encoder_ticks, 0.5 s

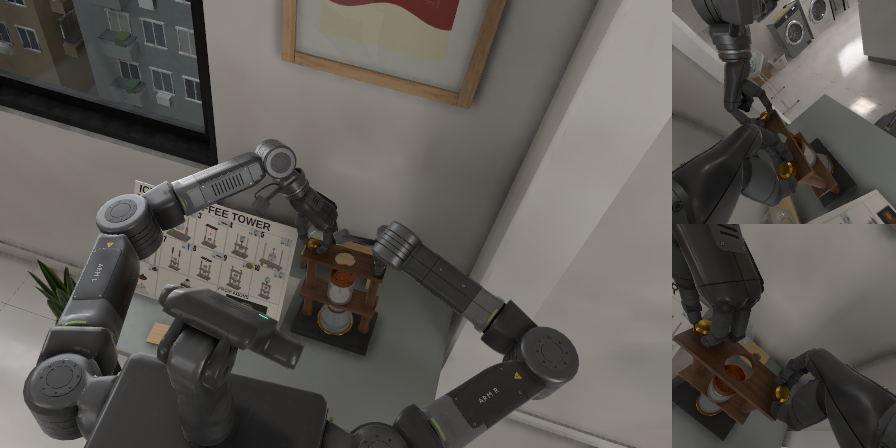R joints 88 50 -83 114 58 -78 64, 497 -186 1047, 0 0 -100, 100 2 0, 19, tips 15 29 124, 24 63 126, 6 63 126, -10 41 57, -21 40 52. L joints 87 13 -77 64 110 -76 -53, 512 -37 1048, 0 1 -100, 19 98 1, 20, tips 15 -29 125, 24 -64 125, 7 -64 126, -10 -40 59, -21 -39 53. Torso joints 340. Base. Camera -253 -151 2037, 64 6 -76, 20 -98 9
3053,2621,1109,3341,2709,1156,2777,19,15,29,124,24,63,126,6,63,126,-10,41,57,-21,40,52,3034,2198,1168,2777,3299,1187,1450,20,15,-29,125,24,-64,125,7,-64,126,-10,-40,59,-21,-39,53,340,0,0,2048

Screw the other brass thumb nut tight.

3046,2634,1120,3337,2731,1192,2696,26,14,25,125,24,68,126,6,67,126,-10,41,58,-21,40,53,3038,2224,1154,2830,3277,1239,1534,27,16,-26,125,24,-67,125,7,-68,126,-10,-40,60,-21,-39,54,339,0,0,2048
